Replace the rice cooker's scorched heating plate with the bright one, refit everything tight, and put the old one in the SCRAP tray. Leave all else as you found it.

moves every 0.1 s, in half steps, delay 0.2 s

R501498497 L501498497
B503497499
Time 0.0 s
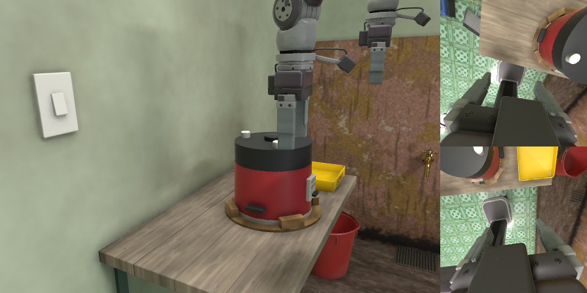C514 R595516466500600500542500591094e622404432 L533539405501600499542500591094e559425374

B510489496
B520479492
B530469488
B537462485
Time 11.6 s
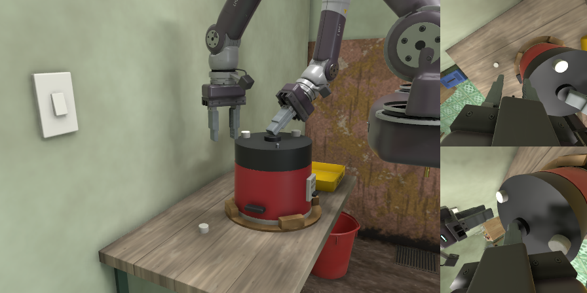C514 R528545462434565463556576533000e584441478 L504544456499600500593501537042e541439421

L540498556501512497500
L524506534501510497500
L509504516
hold
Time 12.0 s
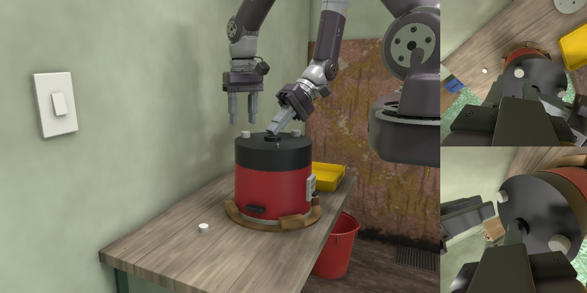C514 R528545462434565463556576533000e584441478 L514541470500600500596500528042e545440427

hold
L500500500
L501512502
L501530504
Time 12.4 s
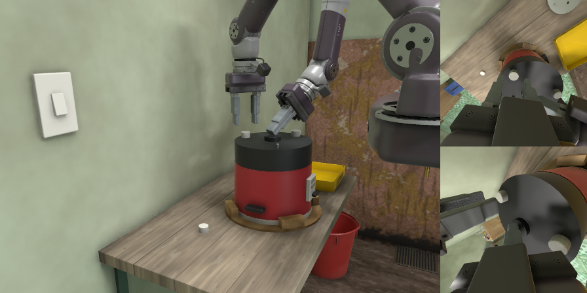C514 R528545462434565463556576533000e584441478 L514542471500600500596500526042e545441427

L501540504
L501538502
L500526500
L500512500
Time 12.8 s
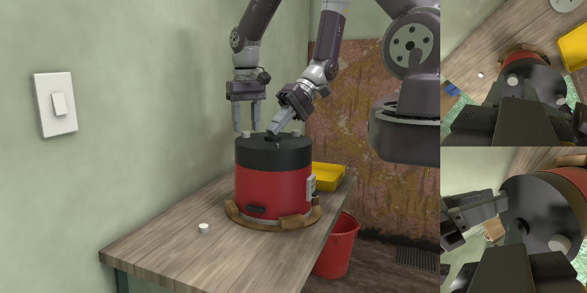C514 R528545462434565463556576533000e584441478 L515549471500600500596500526042e544444430

hold
hold
L500498500500500500460
L500498500500500500460
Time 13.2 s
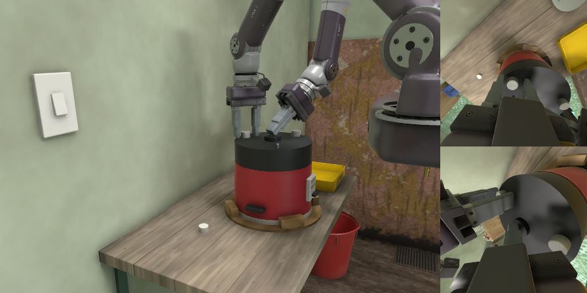C514 R528545462434565463556576533000e584441478 L515550471500600500596500526042e543445430

L500500500500500500460
L503500501500500500490
L503498501500500500490
L503494501500500500490
L503488501
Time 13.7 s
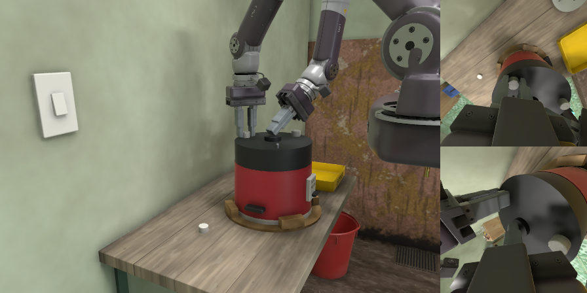C514 R529545462434565463557576533000e584441478 L514550471500600500596500526023e543445430

L503482501
L503480501
hold
hold
